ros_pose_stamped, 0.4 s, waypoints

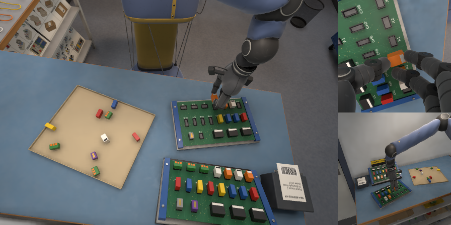R 683 156 114, -7 -2 -100, -93 37 6, 10, tips 0 -18 175, 15 24 179, -15 6 172. Camera 986 -111 657, -42 13 -90, 12 99 9
pose: {position: {x: 0.6825, y: 0.1563, z: 0.1138}, orientation: {x: 0.561, y: -0.827, z: -0.013, w: 0.036}}
gripper: {position: 0.0101}
thumb: {thumb_x: 0.0000, thumb_y: -0.0179, thumb_z: 0.1750}
index: {index_x: 0.0152, index_y: 0.0237, index_z: 0.1787}
middle: {middle_x: -0.0152, middle_y: 0.0057, middle_z: 0.1724}

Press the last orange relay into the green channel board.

pose: {position: {x: 0.6855, y: 0.2507, z: 0.0980}, orientation: {x: 0.554, y: -0.831, z: -0.017, w: 0.037}}
gripper: {position: 0.0000}
thumb: {thumb_x: 0.0000, thumb_y: -0.0044, thumb_z: 0.1696}
index: {index_x: 0.0152, index_y: 0.0003, index_z: 0.1704}
middle: {middle_x: -0.0152, middle_y: 0.0053, middle_z: 0.1722}
